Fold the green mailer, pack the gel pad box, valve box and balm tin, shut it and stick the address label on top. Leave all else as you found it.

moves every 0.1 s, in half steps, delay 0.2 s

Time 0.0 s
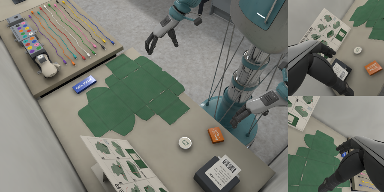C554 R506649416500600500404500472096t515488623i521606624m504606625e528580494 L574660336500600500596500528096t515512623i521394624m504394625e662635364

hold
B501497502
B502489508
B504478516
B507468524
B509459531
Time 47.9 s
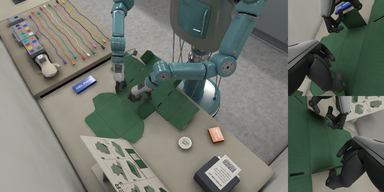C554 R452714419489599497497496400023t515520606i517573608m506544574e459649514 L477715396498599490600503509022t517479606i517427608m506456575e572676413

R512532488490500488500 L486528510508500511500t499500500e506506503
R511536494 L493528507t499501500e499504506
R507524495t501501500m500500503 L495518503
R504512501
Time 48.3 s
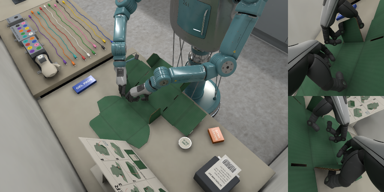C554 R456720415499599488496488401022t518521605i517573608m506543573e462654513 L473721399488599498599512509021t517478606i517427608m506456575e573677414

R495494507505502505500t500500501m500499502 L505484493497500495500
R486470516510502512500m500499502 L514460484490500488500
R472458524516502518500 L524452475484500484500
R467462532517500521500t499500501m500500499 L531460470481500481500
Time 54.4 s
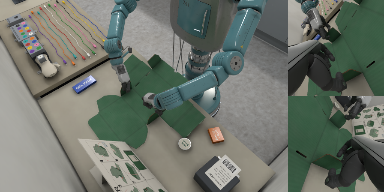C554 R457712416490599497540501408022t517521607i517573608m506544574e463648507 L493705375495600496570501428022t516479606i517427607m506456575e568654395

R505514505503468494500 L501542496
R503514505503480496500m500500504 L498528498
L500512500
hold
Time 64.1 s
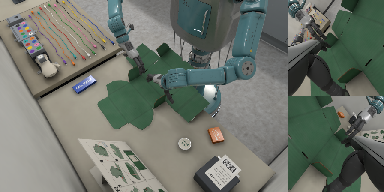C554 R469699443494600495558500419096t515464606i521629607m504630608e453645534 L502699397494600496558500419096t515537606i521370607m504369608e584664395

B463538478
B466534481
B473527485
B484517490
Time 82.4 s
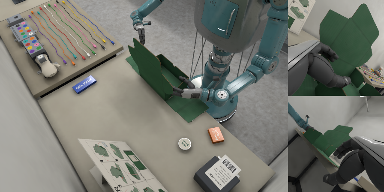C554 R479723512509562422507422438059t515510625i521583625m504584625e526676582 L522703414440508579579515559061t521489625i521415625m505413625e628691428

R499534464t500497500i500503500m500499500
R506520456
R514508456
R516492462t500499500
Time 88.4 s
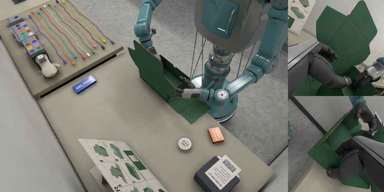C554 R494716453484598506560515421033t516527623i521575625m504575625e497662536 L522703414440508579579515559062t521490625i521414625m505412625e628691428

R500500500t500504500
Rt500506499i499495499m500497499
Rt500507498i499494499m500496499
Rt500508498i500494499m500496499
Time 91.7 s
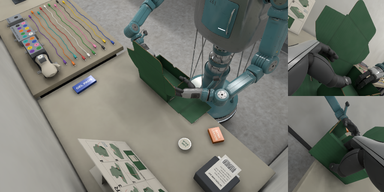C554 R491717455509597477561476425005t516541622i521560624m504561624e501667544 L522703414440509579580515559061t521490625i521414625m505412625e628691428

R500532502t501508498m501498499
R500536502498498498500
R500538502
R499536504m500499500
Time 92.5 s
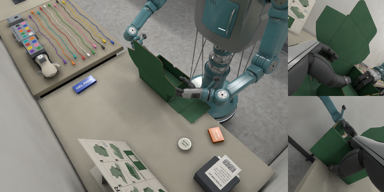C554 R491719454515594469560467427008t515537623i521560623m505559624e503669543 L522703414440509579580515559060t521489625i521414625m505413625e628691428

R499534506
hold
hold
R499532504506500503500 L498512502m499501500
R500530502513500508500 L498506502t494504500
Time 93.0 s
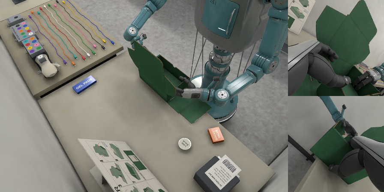C554 R491720454514594470560468427008t515537623i521560623m505559624e503669543 L522703414440509579580515559060t521489625i521414625m505413625e628691428

R502526498517500510500 L500480500i500499500m499500500
R503522496517500510500 L505454497498502498500
R505520495516500512500 L529450478483500490500i500499500
R505518495516500512500e492488489 L560464460469498479500
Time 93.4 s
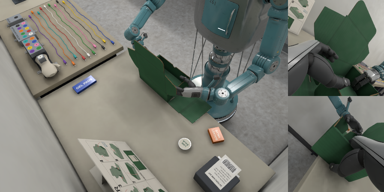C554 R491721454507598479561480423005t516541622i521560624m505561624e502668542 L522700414440509580580515558063t516492625i521414625m504413625e629691427

R503518496513500508500 L580476447459498474500
L585482446455498473500
L582488449453500477500
L575494454452502483500
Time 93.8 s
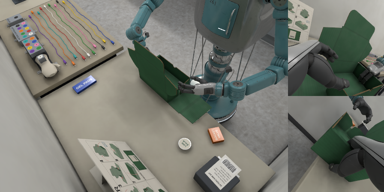C554 R491720454500599488562490422006t516539623i521560623m505560624e500665541 L536694405443537573581516556064t515493625i521413625m504413625e645685416

L562508462451506493500
L549520471449512505500
L542526474448516511500
L542528476448518511500
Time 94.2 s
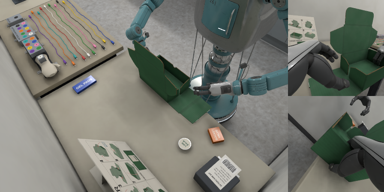C554 R491720454501599488562490422006t516539623i521560623m505560624e500665541 L552694396449566555585527546064t515493625i521413625m504413625e661674409

L542528478448518511500
L539528479452518509500
L524518485471512506500
L507508493490504503500
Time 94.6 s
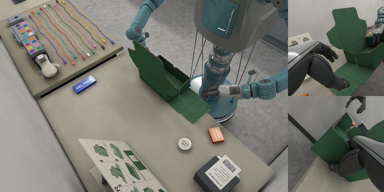C554 R491720454501599488562490422006t516539623i521560623m505560624e500665541 L561700391448579534586547520064t515493625i521413625m504413625e666674413

hold
hold
hold
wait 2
L496502497
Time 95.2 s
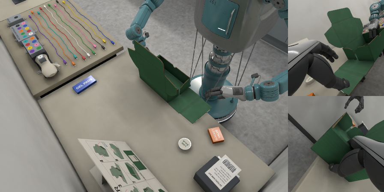C554 R491720454501599488562490422006t516539623i521560623m505560624e500665541 L563702389448581528585550513064t515493625i521413625m504413625e668674415

hold
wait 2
L524538487492510515500t500497500i500504500m500505500
L550572477483520532500
L558586474480522542500t500497500
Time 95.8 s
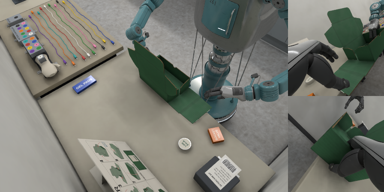C554 R491720454501599488562490422006t516539623i521560623m505560624e500665541 L563702389448581528585550513064t515493625i521413625m504413625e667674415

L556584474480522542500t500498500i500502500m500501500
L550580477482522538500t500492500i500506500m500502500
L539572479483520532500t500501500i500501500m500501500
L516564484487514522500t500501500i500499500m500499500
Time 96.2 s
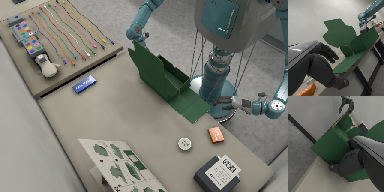C554 R491720454501599488562490422006t516539623i521560623m505560624e500665541 L572716385434570527572569496057t515490625i521417625m504418625e659683422

L491556491492508511500m500499500
L473542502497504504500
L463528515
L462514523
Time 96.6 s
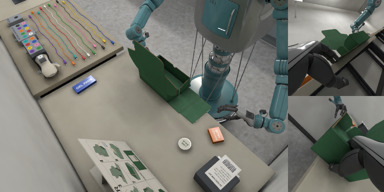C554 R491720454501599488562490422006t516539623i521560623m505560624e500665541 L577731381423557529554582480055t515489625i521419625m504418625e644684413

L464504527
L473482522
R502520500 L482456516
L480440515499504496500m501493501
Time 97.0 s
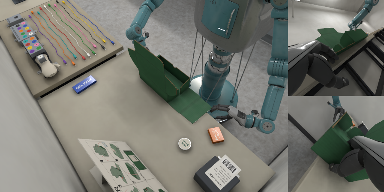C554 R491720454501599488562490422006t516539623i521559623m505560624e500665541 L570734385423557529554582480055t515489625i521418625m504420625e639686415

L478434515497508493500m501491502e541496512
L474436514495512491500m501491502e533490497
L470438512492514489500m501494501
L464440511490518488500
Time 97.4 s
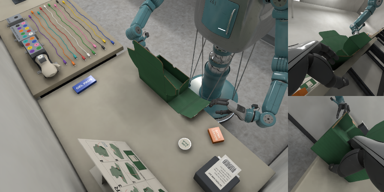C554 R491720454500599488562490422006t516539623i521559623m505560624e500665541 L568722388425558530554581479055t515489625i521418625m504420625e647686420

L462438509487522490500
L458442510487526490500m500499500
L452448513487528492500
L447456515489528494500m500500499
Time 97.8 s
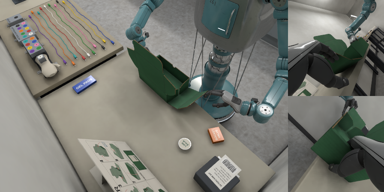C554 R491720454500599488562490422006t516539623i521559623m505560624e500665541 L561710390433566534557575466057t515489625i521418625m505415626e649683415

L445462518490528497500m500501500
L442468522490526499500m500501500
L442472526492522501500
L441478530492518501500
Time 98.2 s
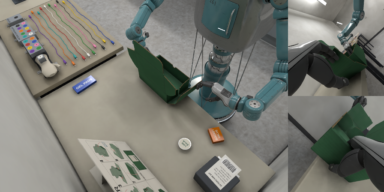C554 R491720454500599488562490422006t516539623i521559623m505560624e500665541 L551700394444572541551569448057t515489625i521418625m505416625e640680405

L443484534494516501500m499500500
L444490538493510503500
L447496543493504503500
L463500533i500499500m500501500
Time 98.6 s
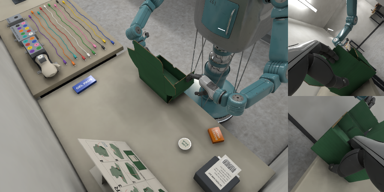C554 R491720454500599488562490422006t516539623i521559623m505560624e500665541 L539695401450575544543565437056t515489625i521418625m505417626e628678401

hold
L496500501
Li500498500
L498502500
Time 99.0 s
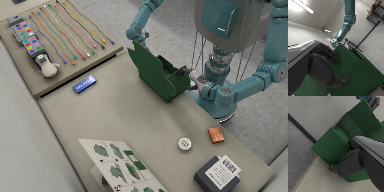C554 R491720454500599488562490422006t516539623i521559623m505560624e500665541 L532694407450575543540564434056t515489625i521419625m504418626e623679403

L489512505498500500500
L478524515498502500500i499497500
L473534522496502497500
L475540523495500493500
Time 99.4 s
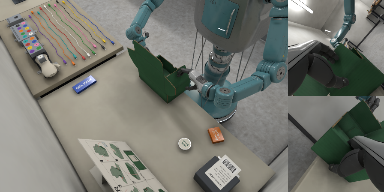C554 R491720454500599488562490422006t516539623i521559623m505560624e500665541 L530695408450576542540563434056t515489625i521418625m504418626e622680403

L479544519487498490500
L484546516482496485500i500501500
L490546513475494480500
L494544511469492475500i501502500
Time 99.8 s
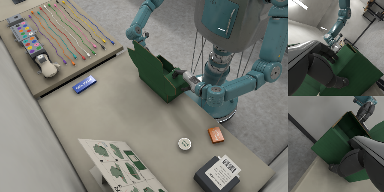C554 R491720454500599488562490422006t516539623i521559623m505560624e500665541 L526704412454581537543557430057t515489625i520416625m504418625e619681406

L497532506477494480500
L500514500489498492500
L500506498496500497500
Li500502501
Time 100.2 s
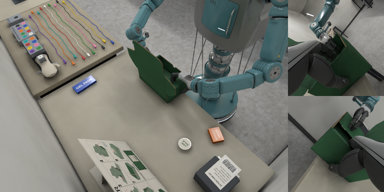C554 R491720454500599488562490422006t516539623i521559623m505560624e500665541 L525711414465591521553538424057t515489625i521417625m504418625e619680405

hold
Lt500498500i500501500m500503500
L494508497493498493500t500496500i500499500m500505500
L488512496486498486500m500505500
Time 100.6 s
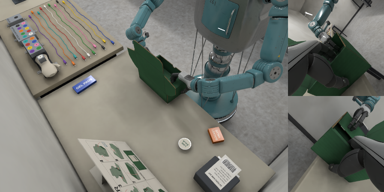C554 R491720454500599488562490422006t516539623i521559623m505560624e500665541 L525711414465592520553537424056t515489625i521417626m504418625e619680405

L490510497482496481500t500496500i500499500m500499500
L494510497481496481500t500496500m500499500
L496510497481496481500t500496500i500499500
L498510498481496479500t499496500
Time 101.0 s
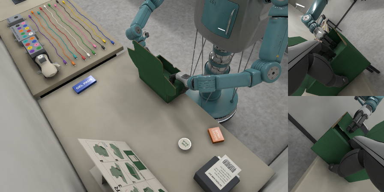C554 R491720454500599488562490422006t516539623i521559623m505560624e500665541 L524713413475596510558523422052t516485625i521415626m504419626e616679404

L499510496481496479500t499496500
L499508496481496479500t500496500i500499500
L501508496479498479500t500496500
L501506496479498481500t500496500i500499500
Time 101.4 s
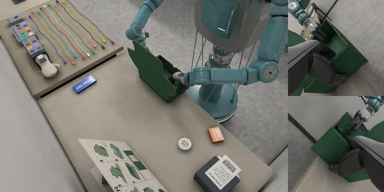C554 R491720454500599488562490422006t516539623i521559623m505560624e500665541 L525715412489599495562503422048t515480625i521415626m504418625e612677402

L501506496482498481500t500496500i500499500
L501506494484498482500t500495500
L501504494488498486500t500495500i500499500
L501502494493498491500t500495500i500498500
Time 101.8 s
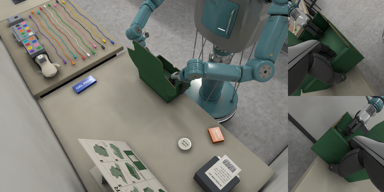C554 R491720454500599488562490422006t516539623i521559623m505560624e500665541 L526716412501598483562486423045t515476625i521414626m504418625e607674401

L503502492502500498500t500495500
L503500490510500503500
L503500492513500508500t500496500i500498500m500501500
L503500494515502510500t500496500
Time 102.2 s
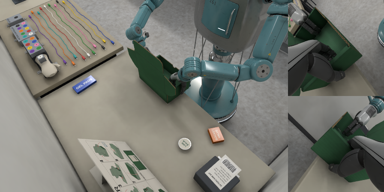C554 R491720454500599488562490422006t516539623i521559623m505560624e500665541 L526716410508597479562479424039t515469625i521412626m504418626e605673401

L501498496514502512500t500496499m500501499
L501500496514502512500t500496499i500498499
L501500496514502512500t500496500m500501500
L503500496515500510500t500497499i500502500m500503500
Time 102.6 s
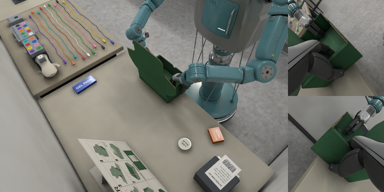C554 R491720453500599488562490422006t516539623i521559623m505560624e500665541 L527715410500599489562492422037t516465625i521410626m504416625e608674400

L501500496513500510500t501486494i499511501m500507499
L501500496511500508500t503476489i499518500m500512498
L500500498507500505500t503474487i499518499m500512497
L496498501t503475489i500514498m500512498
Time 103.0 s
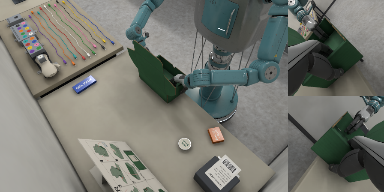C554 R491720453500599488562490422006t516539623i521559623m505560624e500665541 L527715410493600498562503422033t516463624i521413626m504417626e612675400

Li500512498
Lm501510498
Lt502476489
L495500505502500502500
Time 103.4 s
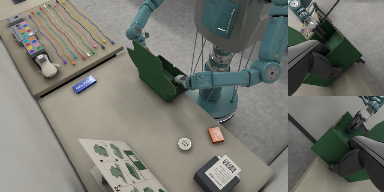C554 R491720453500599488562490422006t516539623i521559623m505560624e500665541 L528715409491600501562506422019t516457622i521423626m504423625e613676400

L495500505506502503500
L495498505507502505500
L495498505509502507500
L495498505507500507500m500508498
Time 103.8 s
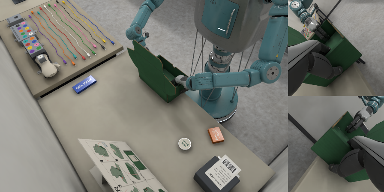C554 R491720453500599488562490422006t516539623i521559623m505560624e500665541 L528715408489599503561509422017t516457623i521424625m505424625e613676400

L495500507507500505500
L493500507
hold
L493498507
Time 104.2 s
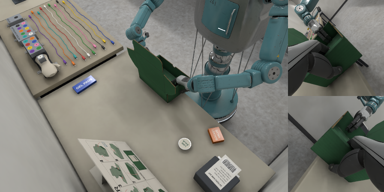C554 R491720453500599488562490422006t516539623i521559623m505560624e500665541 L528715408485599507561514422015t516456622i521425625m504426625e615676401

hold
hold
L493498507506502503500
L493498507507502505500
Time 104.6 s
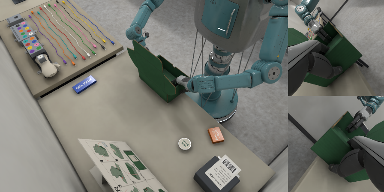C554 R491720453500599488562490422006t516539623i521559623m505560624e500665541 L528715408485599507561515422015t516456622i521426625m504426625e615676401

L493498507509500507500t502478489
L495498507509500507500
L495498507507502505500
L493500507505502505500
